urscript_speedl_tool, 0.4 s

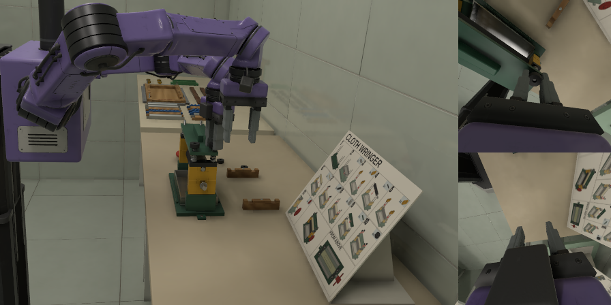R 48 303 1014, 0 100 0, 98 0 19, 46. L -8 398 1242, 0 100 0, 59 0 -81, 25. Base. Camera 605, 3 32 95, 100 -8 0

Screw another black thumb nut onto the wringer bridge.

speedl(in_tool([0.000, 0.000, 0.000, 0.00, 0.00, 0.00]), a=5) # right
rq_move(130) # right
speedl(in_tool([0.000, 0.000, 0.000, 0.00, 0.00, 0.00]), a=5) # left
rq_move(147) # left
set_base([0.000, 0.000, 0.000])
